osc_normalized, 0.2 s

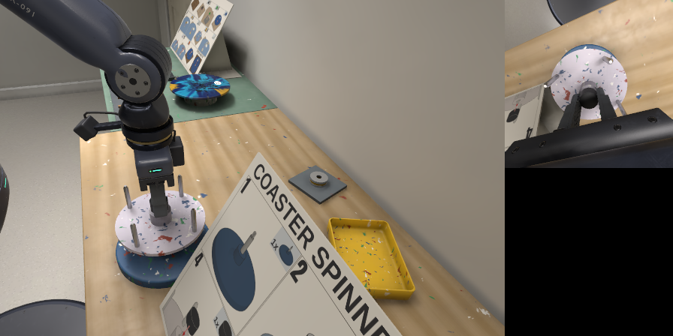R 443 -140 117, -1 0 -100, 6 100 0, 29. Base. Camera 408 -563 496, 34 72 -60, 92 -39 6

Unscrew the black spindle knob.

[0.001, 0.000, 0.005, 0.000, 0.002, 0.593, 0.68, 0.000, 0.000, 0.000]
